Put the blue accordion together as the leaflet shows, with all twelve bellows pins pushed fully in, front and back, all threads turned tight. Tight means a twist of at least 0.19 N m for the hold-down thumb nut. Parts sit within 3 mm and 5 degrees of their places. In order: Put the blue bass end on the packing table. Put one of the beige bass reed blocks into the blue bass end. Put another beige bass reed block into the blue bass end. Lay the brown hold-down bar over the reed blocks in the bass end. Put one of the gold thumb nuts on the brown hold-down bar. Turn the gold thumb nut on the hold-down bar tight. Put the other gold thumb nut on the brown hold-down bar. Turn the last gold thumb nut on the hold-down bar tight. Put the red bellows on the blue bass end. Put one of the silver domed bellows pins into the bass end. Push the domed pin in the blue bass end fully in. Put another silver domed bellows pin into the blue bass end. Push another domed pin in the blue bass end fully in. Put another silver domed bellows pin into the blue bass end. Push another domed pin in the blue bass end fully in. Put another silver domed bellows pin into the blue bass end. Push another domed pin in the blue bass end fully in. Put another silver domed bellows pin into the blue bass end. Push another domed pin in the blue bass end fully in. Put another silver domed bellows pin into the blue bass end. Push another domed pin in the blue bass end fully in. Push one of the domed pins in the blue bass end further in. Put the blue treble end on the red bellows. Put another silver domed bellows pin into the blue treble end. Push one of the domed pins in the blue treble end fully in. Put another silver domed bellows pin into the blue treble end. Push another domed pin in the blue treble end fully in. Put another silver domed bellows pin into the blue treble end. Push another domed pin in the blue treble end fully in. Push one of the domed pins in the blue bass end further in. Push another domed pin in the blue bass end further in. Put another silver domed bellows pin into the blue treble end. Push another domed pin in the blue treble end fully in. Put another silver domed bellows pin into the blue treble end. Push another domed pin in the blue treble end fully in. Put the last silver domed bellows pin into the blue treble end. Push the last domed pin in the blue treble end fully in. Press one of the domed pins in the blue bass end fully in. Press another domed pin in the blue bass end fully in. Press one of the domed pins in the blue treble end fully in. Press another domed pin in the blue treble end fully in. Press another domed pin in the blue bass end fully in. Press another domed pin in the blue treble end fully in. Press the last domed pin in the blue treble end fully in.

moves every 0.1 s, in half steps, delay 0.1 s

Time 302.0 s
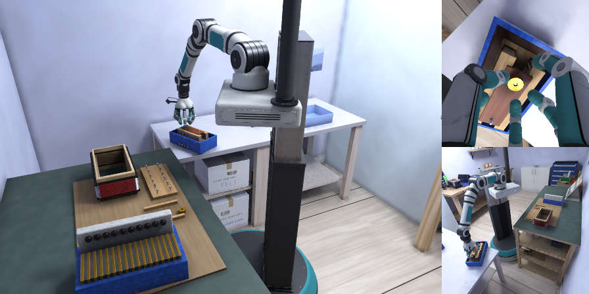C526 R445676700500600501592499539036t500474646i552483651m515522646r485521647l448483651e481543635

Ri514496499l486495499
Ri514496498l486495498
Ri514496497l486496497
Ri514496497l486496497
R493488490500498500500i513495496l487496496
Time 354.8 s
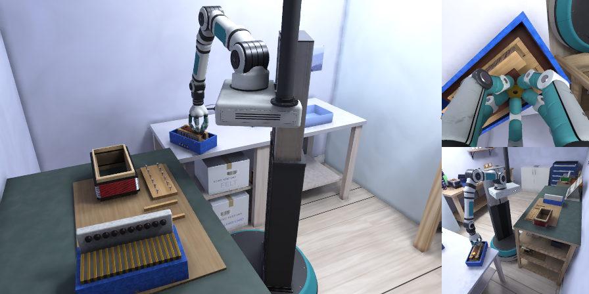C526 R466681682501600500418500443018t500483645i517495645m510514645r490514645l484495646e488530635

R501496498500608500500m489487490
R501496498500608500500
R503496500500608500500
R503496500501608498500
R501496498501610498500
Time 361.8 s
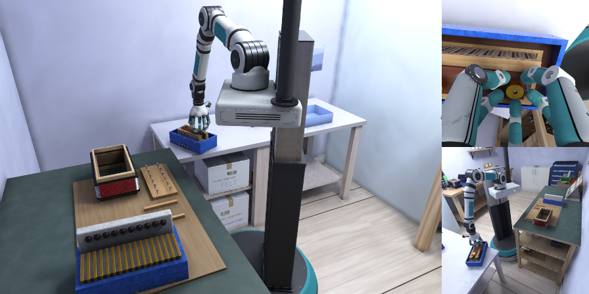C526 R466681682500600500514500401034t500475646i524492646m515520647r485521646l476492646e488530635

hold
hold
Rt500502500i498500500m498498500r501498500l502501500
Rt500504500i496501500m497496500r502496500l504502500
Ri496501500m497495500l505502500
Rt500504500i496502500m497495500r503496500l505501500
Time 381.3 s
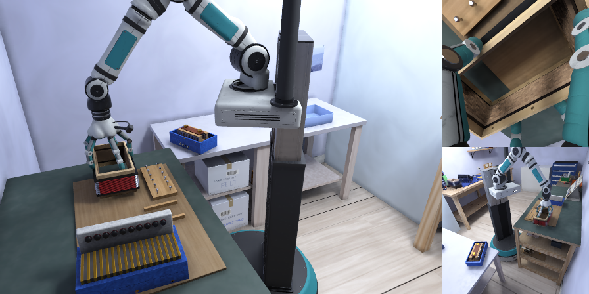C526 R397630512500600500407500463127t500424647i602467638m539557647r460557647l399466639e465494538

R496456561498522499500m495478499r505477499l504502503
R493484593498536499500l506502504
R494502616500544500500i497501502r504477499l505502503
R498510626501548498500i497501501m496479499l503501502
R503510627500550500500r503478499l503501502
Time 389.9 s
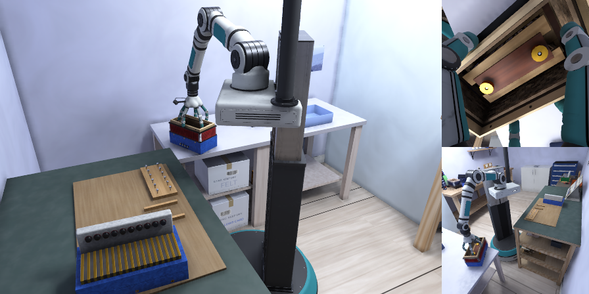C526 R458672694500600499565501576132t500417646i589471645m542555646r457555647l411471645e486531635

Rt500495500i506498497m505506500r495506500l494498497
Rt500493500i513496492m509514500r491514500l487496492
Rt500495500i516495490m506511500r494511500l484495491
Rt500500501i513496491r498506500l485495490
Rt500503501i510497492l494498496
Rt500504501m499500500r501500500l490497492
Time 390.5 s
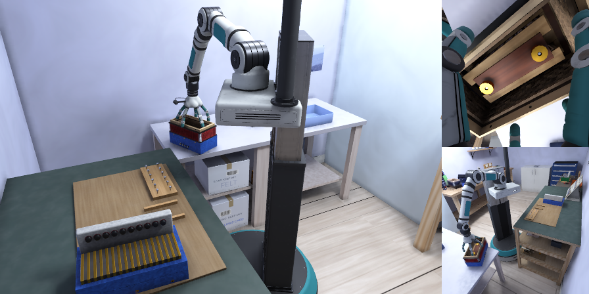C526 R458672694500600499565501576153t500412647i600467639m549567647r451567647l400467640e487531635

R502488497t500504500i511497492l488496490
R501474498i513497491l485496487
R501464498i514497489l484496487
R501464498t500501500i507498494l495499495
R501474498i502499498l496499496
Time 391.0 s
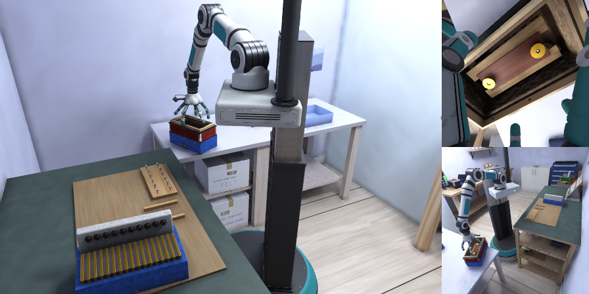C526 R458666694500600499565501576150t500417647i613464629m549567647r451567647l388464630e487527633

Ri500500501l499500499
hold
hold
Ri498500501l501500501
Rt500498500i494502505m501502500r499501500l506502506
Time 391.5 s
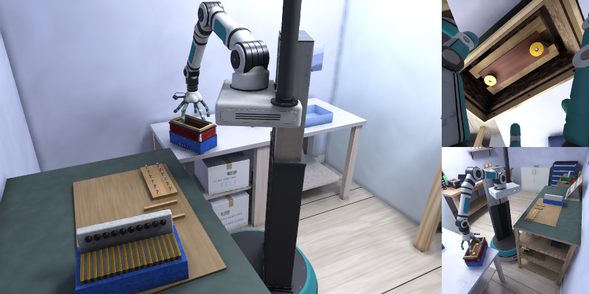C526 R458665694500600499565501576149t500417647i612464630m549567647r451567647l387464629e487526633

Rt500496500i486504510m503504500r498503500l516505512
Rt500494500i480507512m504505500r497505500l523507515
Rt500495500i482506510m503504500r497504500l522507513
Ri488504505
hold
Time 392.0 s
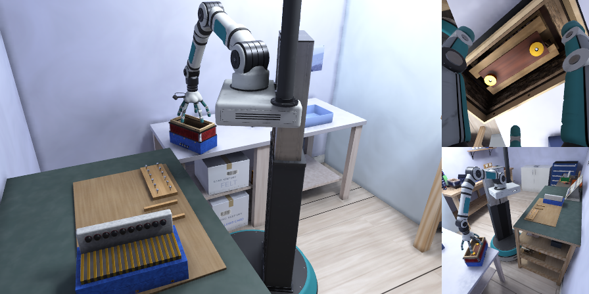C526 R458665694500600499565501576158t500411647i589471646m553573646r447572647l410471644e487526633

hold
hold
R486486482499490502500t500503500i497501500m498497500r502498500l504501500
R466470461499474502500t500506500i494502500m496495500r504495500l507502500
R445452429500456500500t500509500i491503500m494492500r505493500l509503500
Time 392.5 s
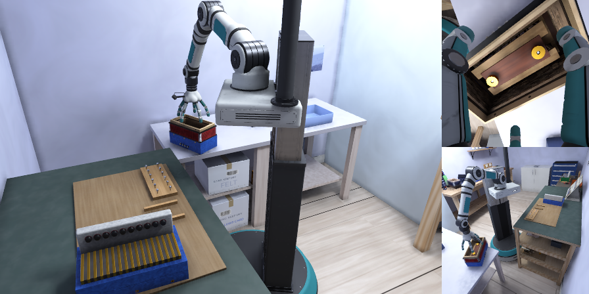C526 R456663692499600498561502579158t500412647i584473647m552571647r448571647l416473647e487525633

R431442404500442500500t500510500i491503500m494492500r506492500l510503500
R426438386500434500500t500509500i490503500m494491500r506492500l510503500
R432440378500430500500t500507500i490503500m494491500r506491500l510503500
R440446374499428502500t500505500i490503500m494491500r506492500l510503500
R447452371499428502500t500505500i490503500m493491500r506491500l511504500
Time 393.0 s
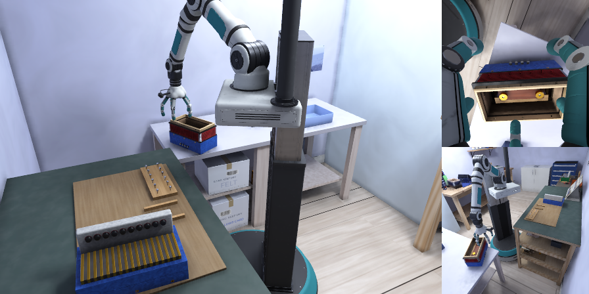C526 R436647661500600499501501600127t500426647i567478647m542557647r458558647l433478647e477505613

R455456370498428499500t500506500i490503500m493491500r506491500l511504500
R463462368498426499500t500507500i490503500m493491500r506491500l511504500
R472468370497426500500t500508500i489504500m493491500r506491500l511503500
R478472372497428500500t500509500i489504500m493490500r507491500l511503500
R485476376499428502500t500509500i489504500m493490500r507491500l511504500
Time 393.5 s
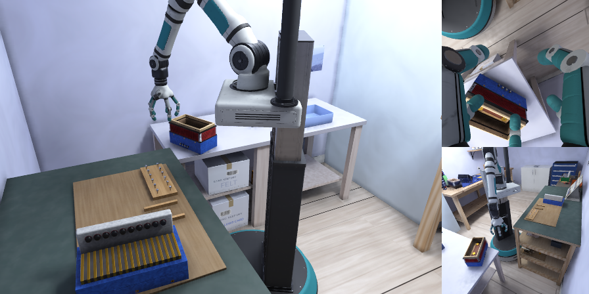C526 R426638627501600500438501579098t500437647i552483647m532544647r467545647l449483647e474493593

R491482378499426502500t500509500i489504500m493490500r507491500l511504500
R496488382497426500500t500508500i489504500m493490500r507490500l512504500
R499490384498428499500t500509500i489504500m493490500r507490500l512504500
R503494389498428499500t500510500i488503500m493490500r507490500l512504500
R508498393497426500500t500511500i488503500m493490500r507490500l511504500
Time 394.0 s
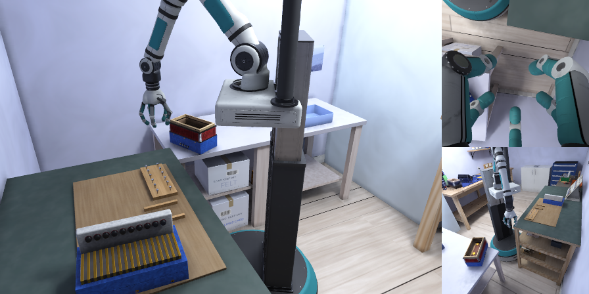C526 R424635598501600500404501529070t500449647i538488647m523531647r476532647l463488647e474487580

R513500396497426500500t500512500i488503500m493490500r507490500l511504500
R515502400499428502500t500512499i488504499m493490499r507490499l512504499
R515506403499428502500t500511499i489504499m493490499r508490499l512503499
R517510404498426499500t500511499i489504499m496495499r507490499l506501499
R517512407498426499500t500511500i495502500m497496500r504496500l505501500
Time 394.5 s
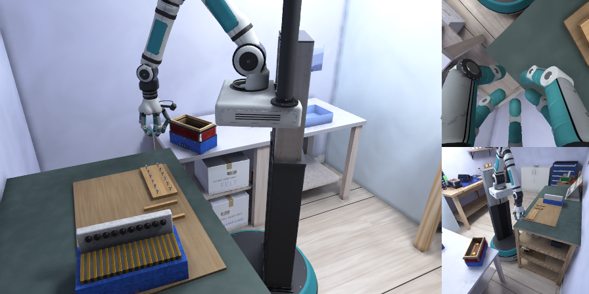C526 R426637568501600501411501455032t500469646i520493647m512516646r488517647l481494646e474484563

R519514411497428500500t500511500i495502500m497497500r503496500l504501500
R521516412497428500500t500511500
R521518415500426500500t500502499i495502498m497496498r503495498l504502498
R523522416500428500500t500507496i486504493m491488493r509488493l514505493
R524522421497432500500t500502500i500499500m500500501r500499500l500501500
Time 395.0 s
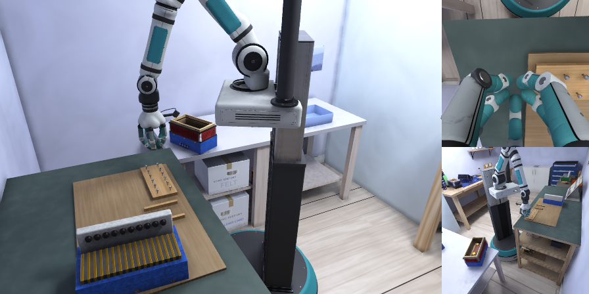C526 R431641546500600502453502412017t500480646i514496646m509512646r491512646l485495646e472485553

R520518441497446500500t500502500i498500499m499499499r501498499l501500499
R515512462497464500500t500507497i490504494m493491493r507491493l509504494
R508506481497482500500t500499501i504500502m502503501r498503501l497499502
Rt500499500i502501501m500500501r500501500l498500501
R502498501t500499501i502501501m500501500l498501501
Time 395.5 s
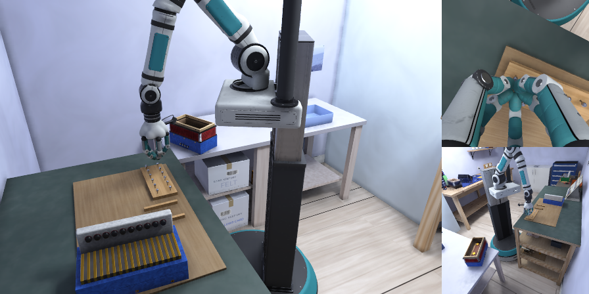C526 R434645534500600500488500401010t500484645i510496644m507510645r493509645l489495644e471488544

R502498501500500500500t500500502i504499502m502502502r498503502l497500502
Rt500503499i496501498m497496497r503496498l504502498
Rt500509496i489504493m493489493r508490493l512504493
Rt500500501i503499501m501502501r499502501l498499501
Rt500498502
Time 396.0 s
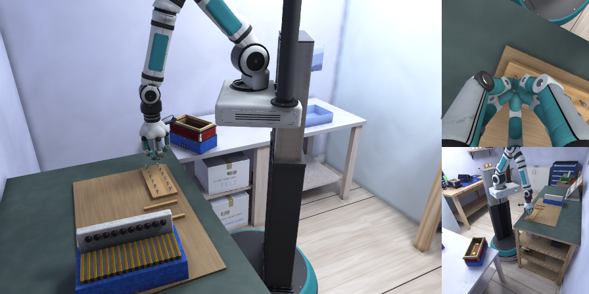C526 R434645534500600500488500401006t500487644i509496644m506508644r494508644l491496643e471488544

R502498504
R504500505
hold
Rm501501500
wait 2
R502510501
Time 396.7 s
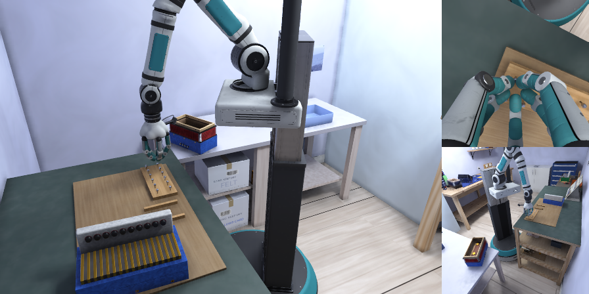C526 R434645535500600500488500401015t500484647i515495646m509513646r491512646l485495646e470488544

R502522501
R503528500
R503524500
R502514501
R502508501
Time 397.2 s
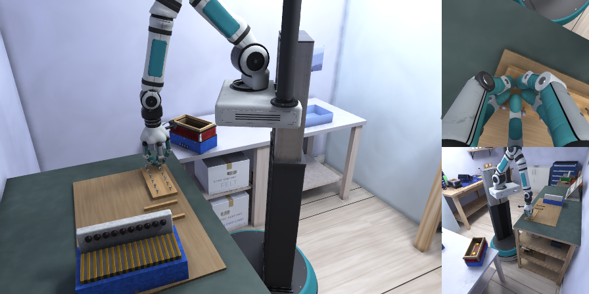C526 R434651534500600501488501401015t500484647i515495646m510513646r491512646l485495646e466492543

hold
hold
hold
Rt500504500i497501500m498497500r502497500l503501500
Rt500505500i496502500m497496500r503496500l504502500
Rt500505500i496502500l504502500
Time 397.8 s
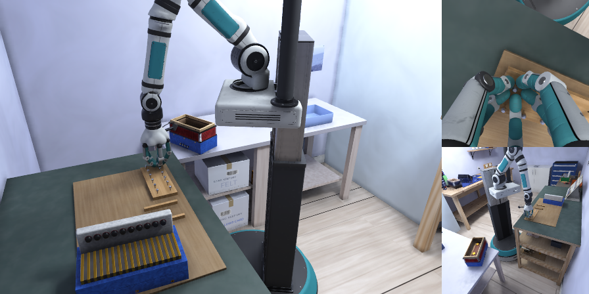C526 R434652534500600500488500401013t500486647i514495647m509512647r492512647l486495647e465492543

Rt500505500i495502500m497496500r503496500l505502500
Rt500506500i495501500m497496500r503495500l505502500
Rt500506499i494502499m497495499r504495500l506502499
Rt500501499i498501499m500499499r501498499l508502501
Rt500506496i494502496m496494496r504493495l508502497
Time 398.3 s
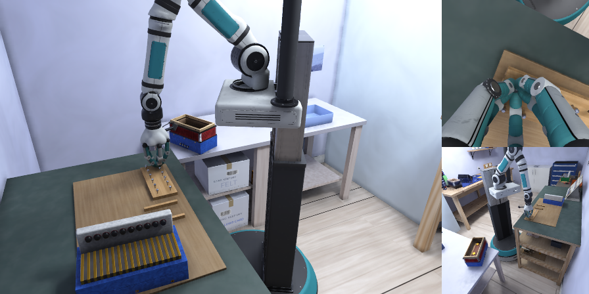C526 R434652534500600500488500401005t500491648i510497648m506509648r494509649l490497648e465492543

Rt500510494i488504493m492489492r508488491l511504492
Rt500512493i485505490m490486490r510486489l514505487
Rt500510495i488504493m492489493r508489492l512504491
hold
Rl511504493
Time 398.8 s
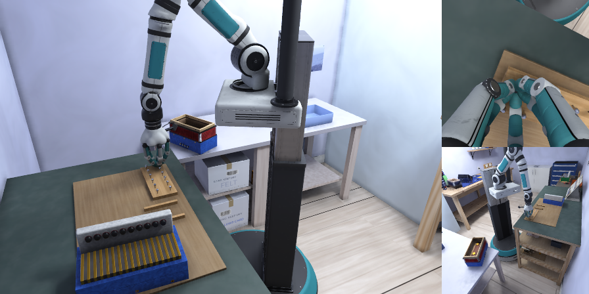C526 R434652534500600500488500401003t500491647i509497647m506509647r494508647l491497647e465492543

hold
hold
R500486503
R500472503
R502454501
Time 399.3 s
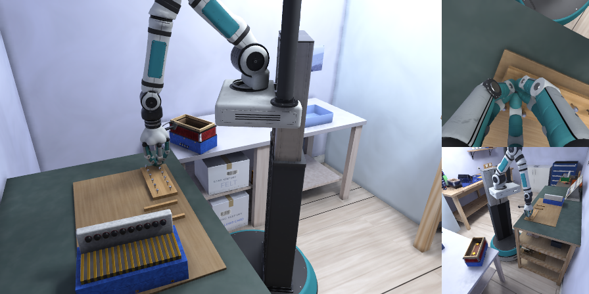C526 R434649534500600500488500401003t500491648i509497647m506509647r494508647l491497647e467490543

R504442505
R499442522505496496500
R492454543509494491500t500510494m492489491r509489491
R479484581516490484500t500511493i486504491m491487490r510487490l513505491
R468512614524486480500t500512492i485504490m490486489r511486489l514506490
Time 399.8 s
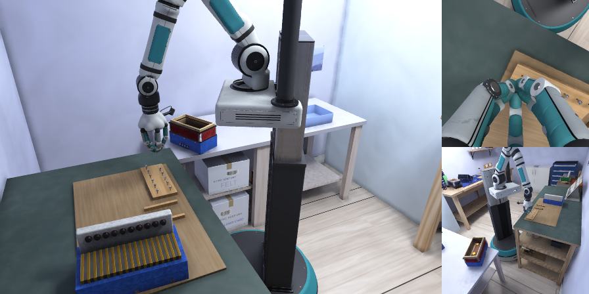C526 R432638544506600507492507401003t500491647i509497647m506508647r495508647l491497647e474485549

R458528632528484478500i484505490l515506490
R451534635529484479500t500512493
R448538635530486482500l515505490
R448540635530488482500
R448542635529490484500
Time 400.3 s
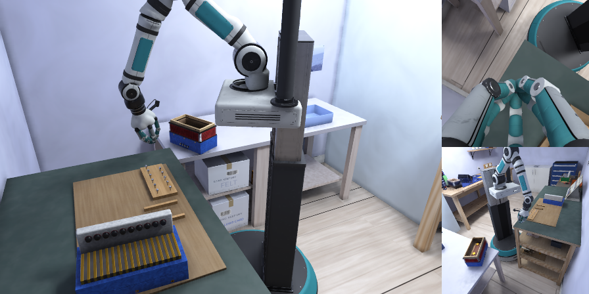C526 R421645576521593530507529404003t500491647i509497647m506508647r495508647l491498647e460496557

R450544636529492486500
R453546636529494486500
R458550635529494486500
R463554635531494488500
R470556636531494488500
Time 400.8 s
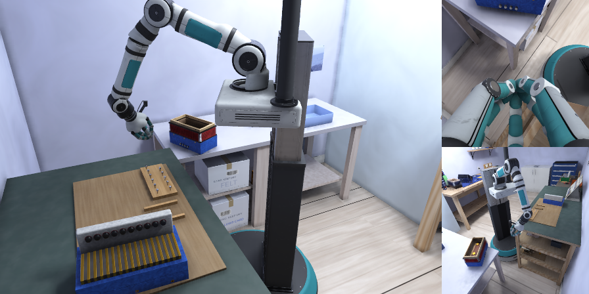C526 R408659616532577555519551416003t500491647i509497647m506508647r495508647l491498647e442524573

R477560636531496488500
R487564636533496489500
R498566634534498490500
R510564627535498488500
R524562615534500490500
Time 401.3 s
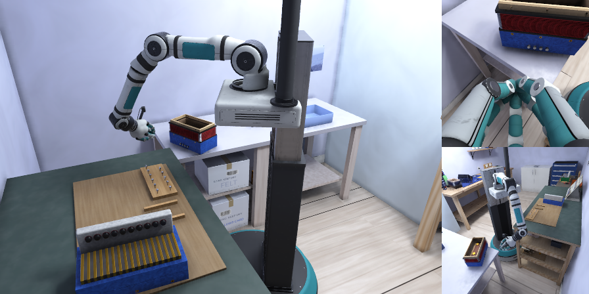C526 R406673649539557572526568432003t500491647i509497647m506508647r495508647l491498647e439551584

R536560602534500490500m489486489r512486488l515504490
R544554590533500492500
R554550580530500492500
R558544573527500492500
R550534558519500494500
